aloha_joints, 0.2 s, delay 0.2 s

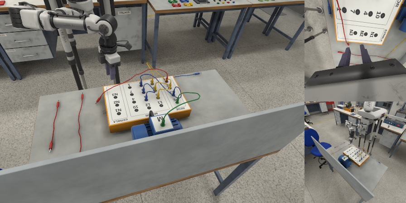R joints 44 109 -82 107 107 -95 -44, 699 84 209, 4 -7 -100, 95 33 1, 30. Torso joints 605. Base. Camera 1361 56 746, -63 23 -74, 29 96 5
[0.774, 1.898, -1.426, 1.873, 1.862, -1.650, -0.777, 0.27, 0.605, 0.000, 0.000, 0.000]

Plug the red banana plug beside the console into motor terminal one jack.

[0.858, 1.906, -1.611, 2.052, 1.703, -1.621, -0.542, 0.27, 0.605, 0.000, 0.000, 0.000]
